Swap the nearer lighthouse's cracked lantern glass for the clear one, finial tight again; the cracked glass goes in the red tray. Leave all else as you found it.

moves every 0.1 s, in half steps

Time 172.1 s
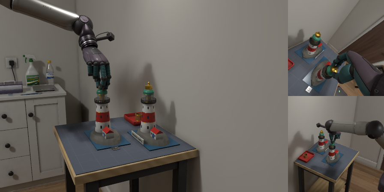C513 R463541470500600500554500416013t511532624i526560626m506561625r490543556l478542551e363459474

R498498502500540500500
R498498500500538500500t515531486i494478490
R498498500502538500500
R498498500502540502500
R498498500502540502500
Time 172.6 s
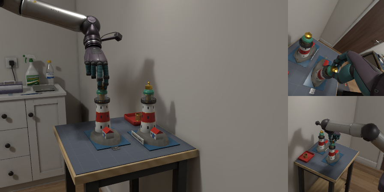C513 R463541470500600500531500405014t512532624i525561626m504560625r490543556l478542551e368465477

R498498502500540502500
R498498502500540500500
R498498502502540500500t515531486i494476490m501484492
R498498502502540500500
R500498500502540500500
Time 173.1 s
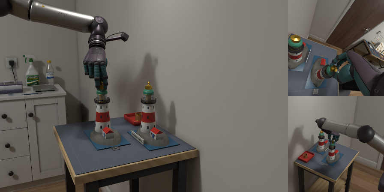C513 R463541470500600499504499400011t513533624i532558625m506560625r490543556l478542551e374470479

R504498502502538500500i488476488m499483491
R504498502502538500500
R504498502502538500500t517530486i488476487
R500498500502540500500
R500498500502538500500i492475488
